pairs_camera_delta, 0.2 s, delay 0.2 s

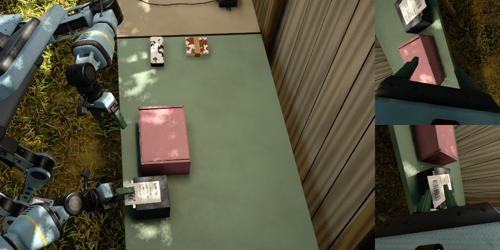R -191 217 1620, 73 -6 68, 54 -55 -64, 30. L -248 -6 1675, 37 71 60, -79 -10 60, 90. Base. Camera 1541, 6 -58 -81

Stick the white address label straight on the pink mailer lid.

R: position x=+0 y=+0 z=+0 grip=-14
